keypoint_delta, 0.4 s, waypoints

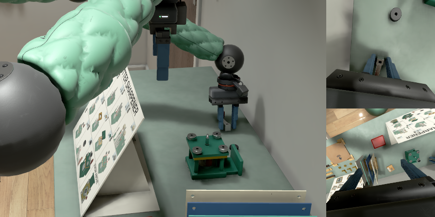R 3 402 960, 0 100 0, -7 0 100, 110. L 217 824 1469, 3 99 -17, -99 0 -16, 30. Camera 845, 1 46 89, 100 -2 0

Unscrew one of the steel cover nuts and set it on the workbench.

R500500500 L500442497494499504496499493
